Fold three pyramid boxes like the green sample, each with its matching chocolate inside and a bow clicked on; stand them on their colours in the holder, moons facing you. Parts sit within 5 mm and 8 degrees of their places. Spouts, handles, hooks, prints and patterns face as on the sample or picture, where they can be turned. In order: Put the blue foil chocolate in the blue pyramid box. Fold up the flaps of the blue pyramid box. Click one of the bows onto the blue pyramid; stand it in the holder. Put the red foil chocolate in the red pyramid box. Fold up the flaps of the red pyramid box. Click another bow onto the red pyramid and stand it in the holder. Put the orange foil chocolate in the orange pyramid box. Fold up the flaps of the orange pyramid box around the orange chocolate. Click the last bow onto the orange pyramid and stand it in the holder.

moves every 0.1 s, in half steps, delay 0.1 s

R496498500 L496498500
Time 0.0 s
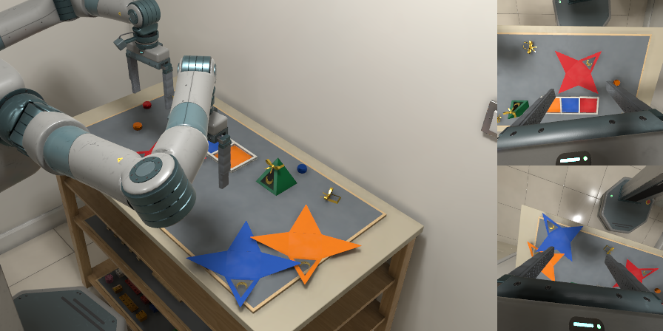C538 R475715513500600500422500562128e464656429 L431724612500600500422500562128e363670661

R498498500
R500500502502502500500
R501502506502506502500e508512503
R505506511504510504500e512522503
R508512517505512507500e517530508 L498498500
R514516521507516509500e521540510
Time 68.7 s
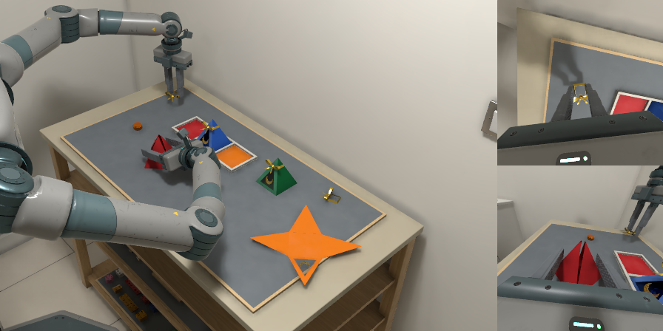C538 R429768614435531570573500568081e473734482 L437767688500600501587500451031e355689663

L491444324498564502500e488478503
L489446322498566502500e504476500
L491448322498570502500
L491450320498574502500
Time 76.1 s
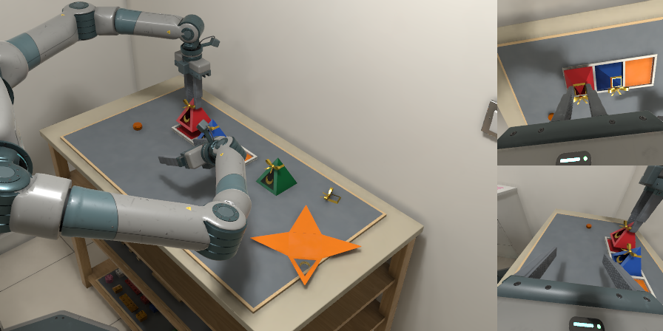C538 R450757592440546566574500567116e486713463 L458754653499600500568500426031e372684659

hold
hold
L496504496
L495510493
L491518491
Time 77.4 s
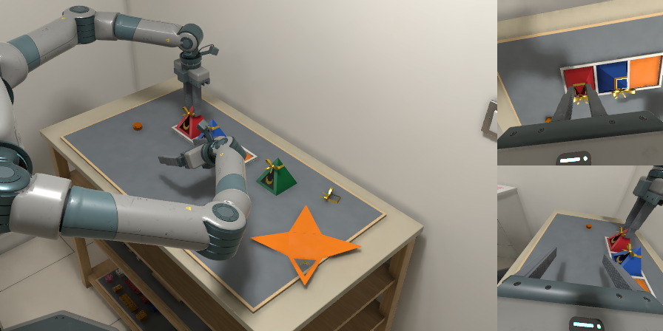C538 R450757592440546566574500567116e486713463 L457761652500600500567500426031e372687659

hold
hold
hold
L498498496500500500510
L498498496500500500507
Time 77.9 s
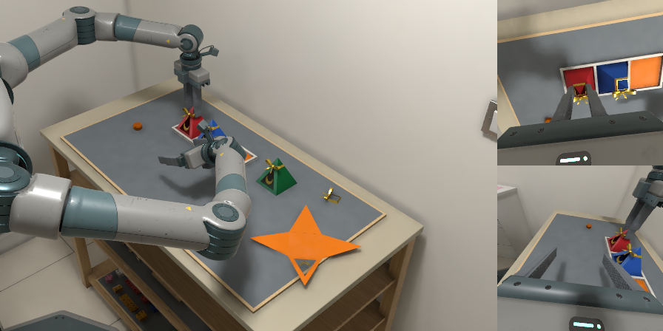C538 R450757592440546566574500567116e486713463 L457762652500600500567500426031e372688659

hold
hold
L498498498500500500506
hold
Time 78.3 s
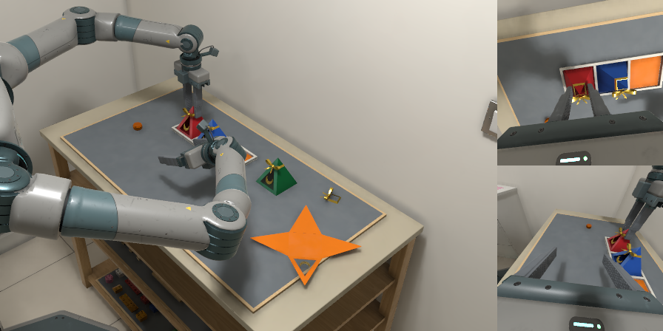C538 R450757592440546566574500567116e486713463 L457762652500600500567500426038e372688659

hold
hold
L498492498
L498482498
L498466498
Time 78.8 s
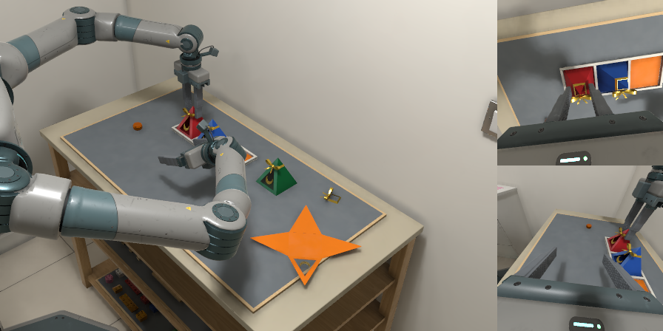C538 R450757592440546566574500567116e486713463 L457762652500600500567500426044e372688659

L500448498e508470499
L500430496e506466499
L500414498e508460499
L498414496
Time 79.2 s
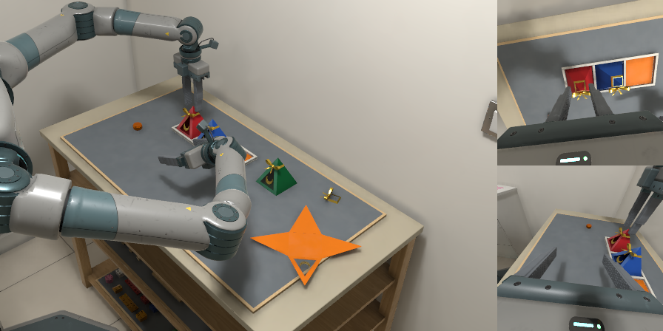C538 R450757592440546566574500567116e486713463 L457754652500600500567500426044e371684659

L498424498
L498444498
hold
hold
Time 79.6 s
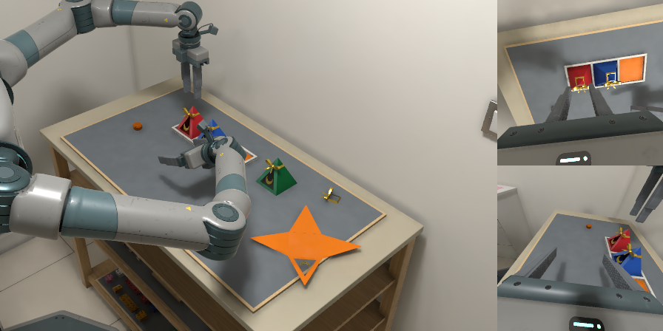C538 R450757592440546566574500567116e486713463 L457743652500600500567500426044e371679659

hold
hold
hold
B501498500
B503492499
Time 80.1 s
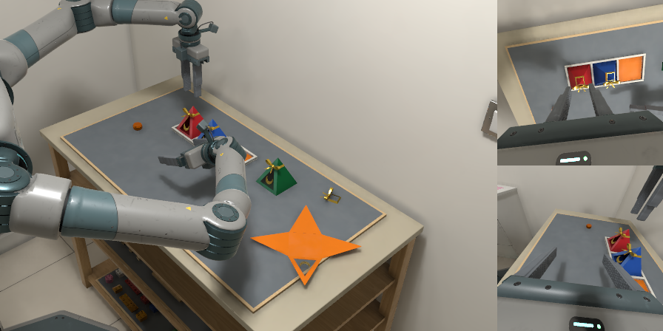C538 R450757592440546566574500567116e486713463 L457742652500600500567500426044e372678659

B505482499
R503498494500500500500 L503496492 B508473499
B511464499
B514456499
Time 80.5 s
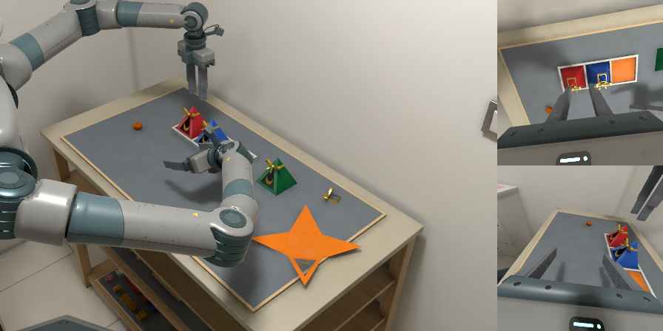C538 R456757585441547566574500567116e491713458 L463742645500600500567500426044e377678654

B516449499
B518444499
B519440498
B520436498
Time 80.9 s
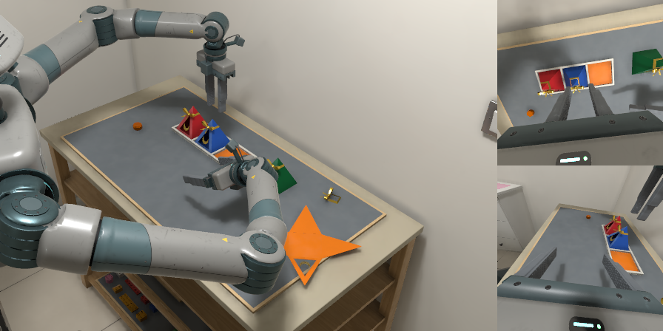C538 R473757568441547566574500567116e506713441 L480742627500600500567500426044e392678637

B521434498
B521433499
L498498498 B521434498
B520436498
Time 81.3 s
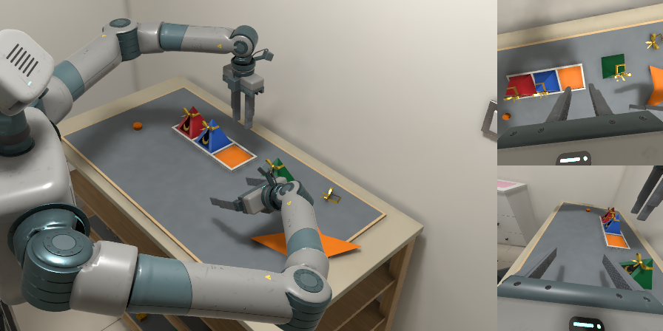C538 R493757545441547566575500567116e526713419 L500742604500600500567500425044e413678615

B519440498
B518444499
B516450499
B514457499
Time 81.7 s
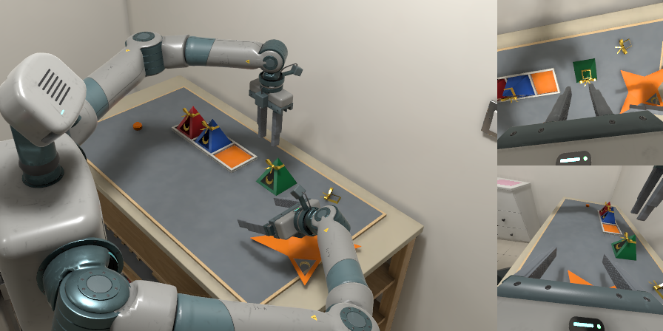C538 R512756525441547566575500566116e544713398 L519742584500600500566500425044e432678595

B511464498
B508473499
B505482500
B503491500
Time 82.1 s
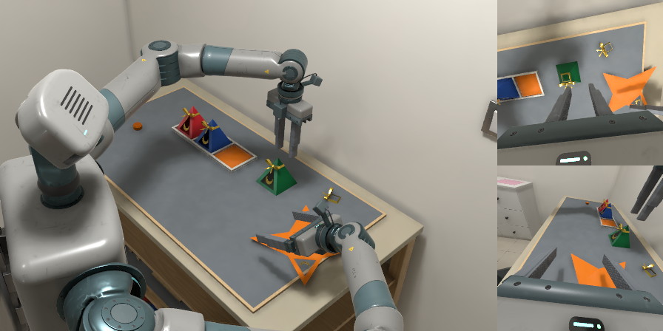C538 R522756513442546567575500566116e555713385 L530742572500600500566500425044e444678582

hold
hold
hold
hold
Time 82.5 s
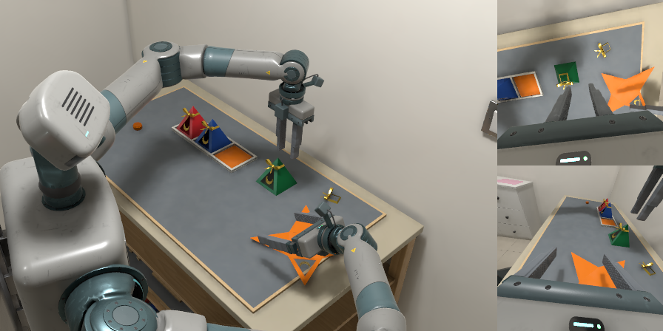C538 R522757513442547566575500566116e557713383 L530742572500600500566500425044e445678581

hold
hold
hold
hold
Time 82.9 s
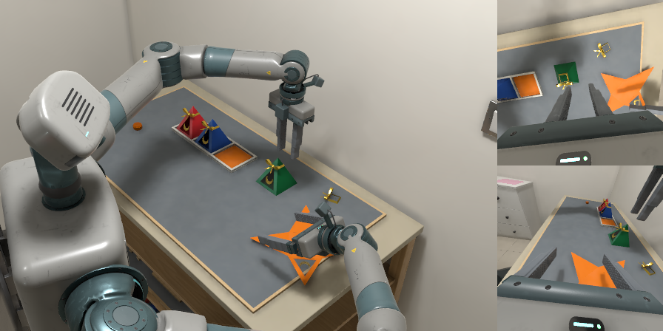C538 R523757512442547567575500566116e557713383 L530742571500600500566500425044e445678581

R509494491496500498500 L485498507500504500500
R524488480493500493504 L470498515500510500500
R552480463485500487500 L440500534500522500500
R575474447478500480504 L414502554500532500500
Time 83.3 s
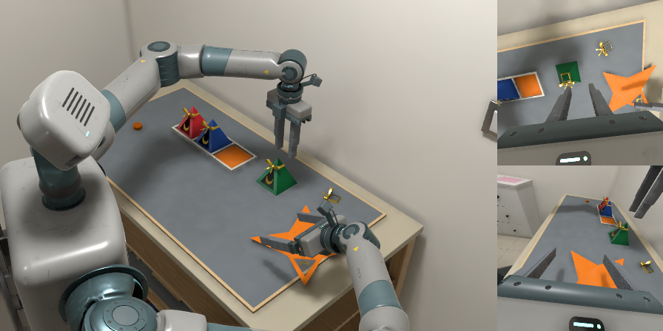C538 R525756511443549565575500566120e557711383 L528742573500600500564500423044e444678581

R601474431472500475500 L389506572500540500500
R618476421467502471505 L372508582500546500500
R629484414463502468500 L363512587500550500500
R633494410461502466500e511406495 L361512591500552500500
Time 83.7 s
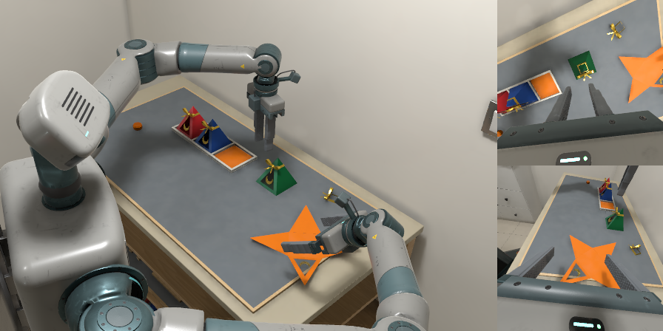C538 R540752501450566557575500566128e560698379 L511743585500600500545500411044e428679586

R633506410461500468500e505416507 L359516591500552500500
R631516412463500468500 L359518591500552500500
R622526417465500470500 L359520591500552500500
R610530424469502471500 L359522591500552500500
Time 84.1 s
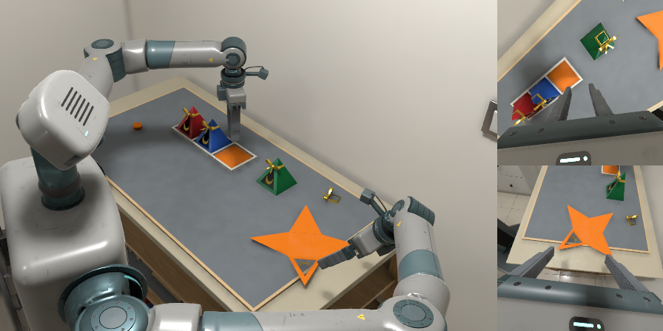C538 R562754487464583542576500565128e562684378 L489746599500600500518500402044e406681588

R586528440474502477500 L359522591500552500500
R561522456482502482500 L361524591502552500500
R535514473489500489500 L361526591502552500500
L361530589502552502500
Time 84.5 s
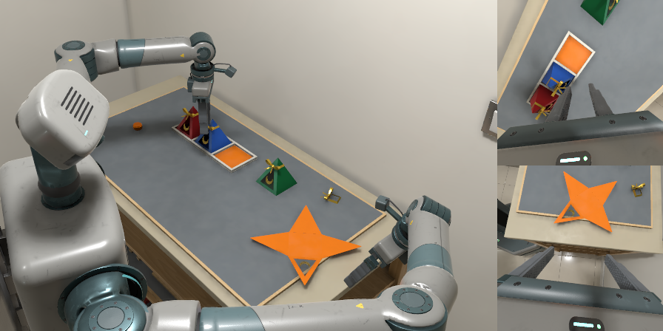C538 R575758478474592530576500565128e562679380 L467750614501600499490499401044e387682587

L361530591502552500500
L361532589502552502500
R500498498 L361534589502552500500
L361536589500550500500
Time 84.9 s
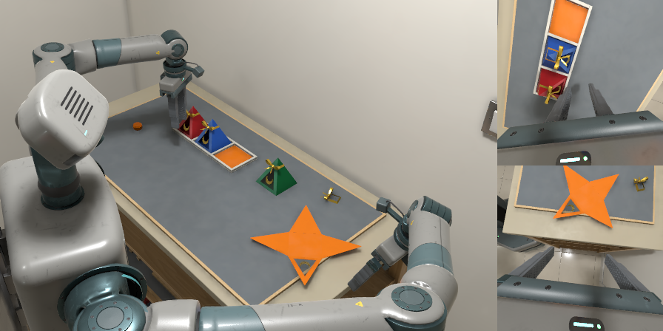C538 R576759477476593529576500565128e562679380 L445756629500600500462500407044e374682583

L361538589500550500500
L363538589502550500500
L372538582502548500500
L382534575502544500500
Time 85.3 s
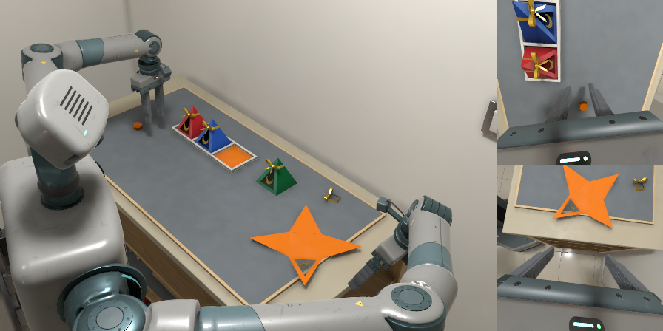C538 R577759478476593529576500565128e562679380 L423762643501600499439500421044e367681581

L406528559502536500500
L434520542502526500500
L461510524
hold
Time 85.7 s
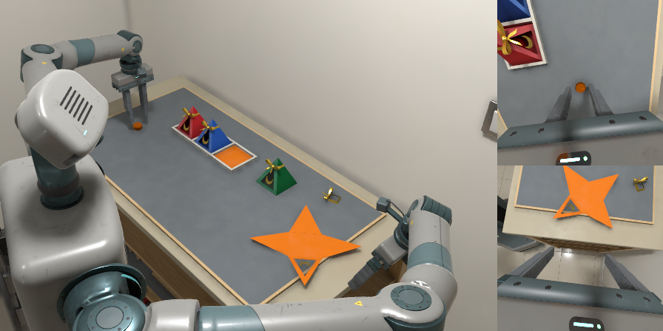C538 R577759478476593529576500565128e562679380 L409767653501600499425500434044e366682581

L492498501
hold
hold
hold
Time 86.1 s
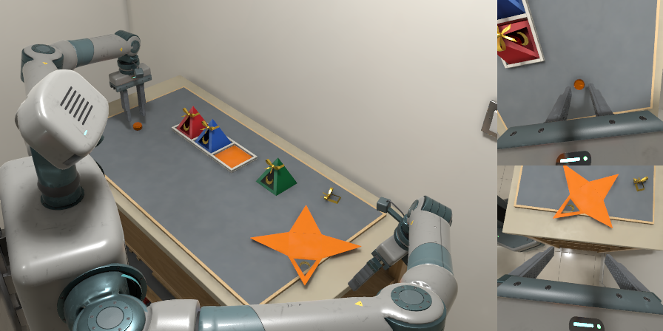C538 R577759478476593529576500565128e562679380 L407768654501600499424500435044e366682581

hold
hold
R498498496
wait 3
L502512498
L504528498502500502500
L504544498
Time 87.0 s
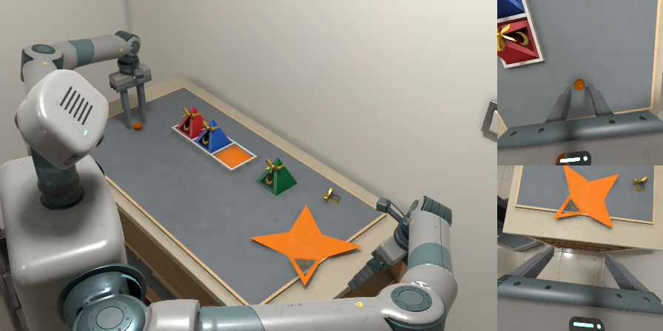C538 R577759477476593529576500565128e562679380 L407769654500600500424500435044e366682581

L502550500
L500544498
L500532498
L500516498
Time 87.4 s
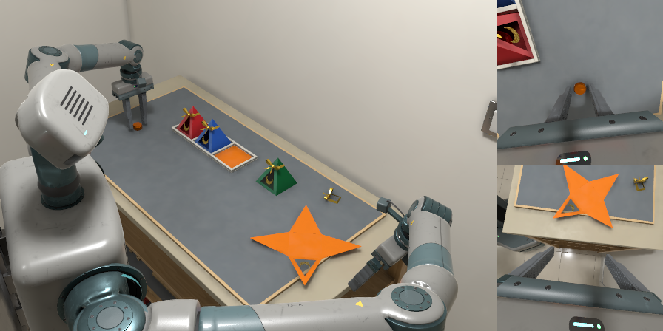C538 R577759477476593529576500565128e562679380 L408776654499600500424500435044e369683582

hold
hold
hold
L498498498500502500483
hold
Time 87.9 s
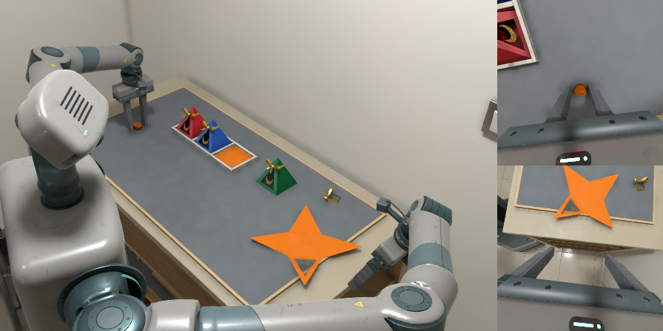C538 R577759477476593529576500565128e562679380 L408778654499600500424500435044e370684582

hold
hold
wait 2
L500492496
L500484496
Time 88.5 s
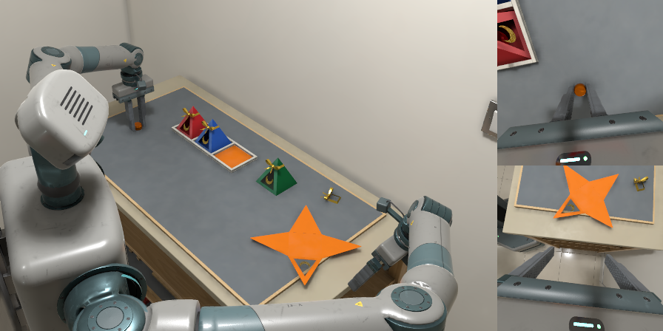C538 R577759477476593529576500565128e562679380 L408778654499600500423500436030e370684582

R500498498 L505472490
R502498498 L514462481
L534456461
L558456439
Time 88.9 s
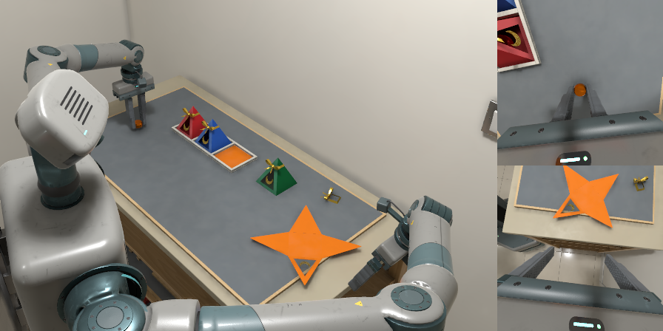C538 R577759477476593529576500565128e562679380 L409774653499600500423500436030e368683581

R500498498 L583460413
L600466395
L612472382
L616476377
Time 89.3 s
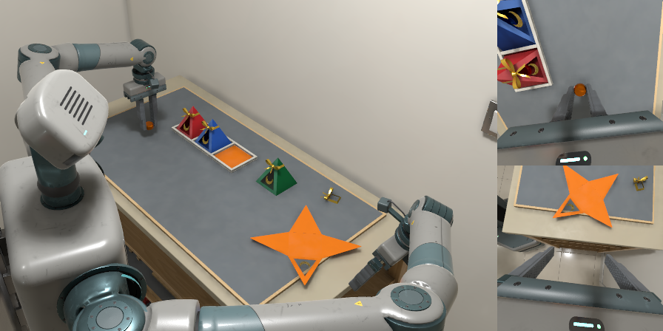C538 R577759477476593529576500565128e562679380 L422769640499600501423500436030e365681580

L618478375
R498498498500502500500 L619480373498498498500
L619482373
L619484373
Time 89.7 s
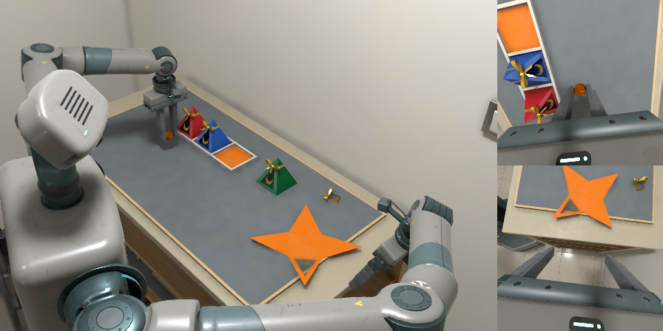C538 R577759478476593529576500565128e562679380 L441766621499600501424500435030e367681581

R498498498500500500500 L619486373
L621488373e582518524
L621490373e596516525
L621492373
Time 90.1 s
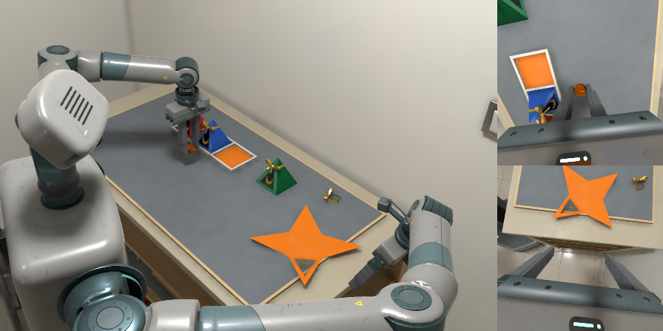C538 R577759478476593529576500564128e562679380 L460764601500600500424500435030e376684584

L618494375
L618494375
L618496375
L619500373
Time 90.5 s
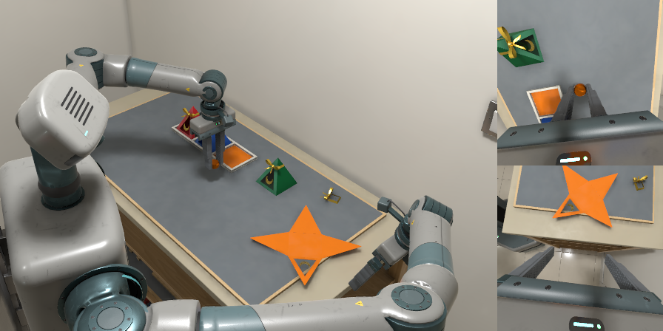C538 R577759478476593529576500564128e562679380 L480763582500600500424500435030e393687587

L619502373e645524496
L619504373e654520487
L621504373
L621506373
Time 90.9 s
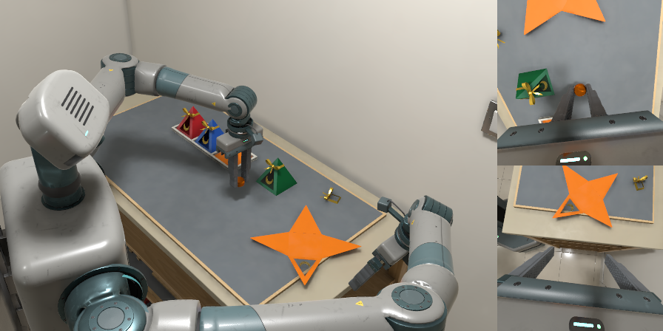C538 R577759478476593529576500564128e562679380 L499764562499600500424500435030e415690587

L619508373
L618510375
L618512375
L618514375e649516430
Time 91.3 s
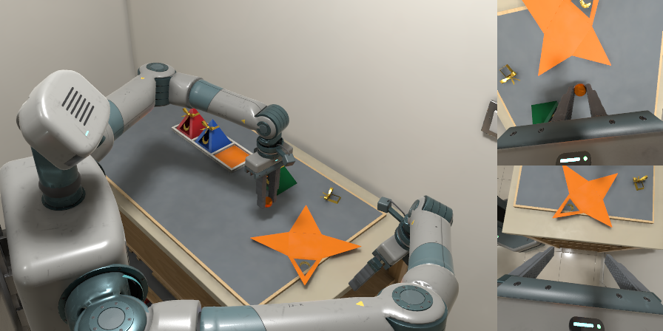C538 R577759478476593529576500564128e562679380 L518766543499600500424499435030e440694582

L612516380e638518425
L601516391e624514423
L579512413
L556510437
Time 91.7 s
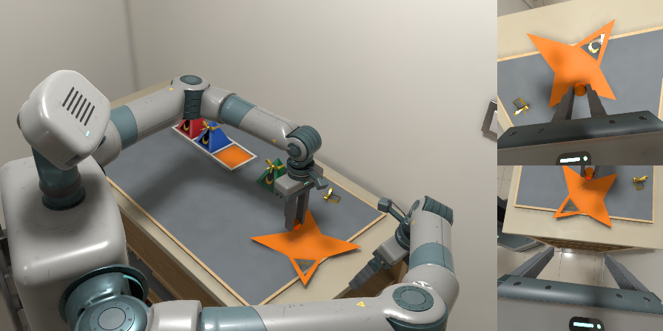C538 R577759477476593529576500564128e562679380 L536769524499600500424499435030e462697571

L531504465
L516502483500500498500
hold
L500498498
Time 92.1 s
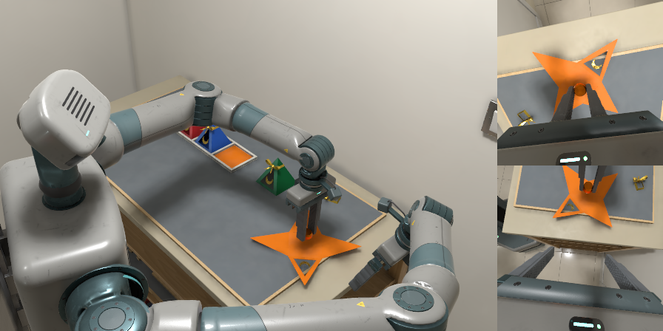C538 R577759477476593529576500564128e562679380 L542770519500600500424500435030e470698565

hold
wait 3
L496498502
hold
hold
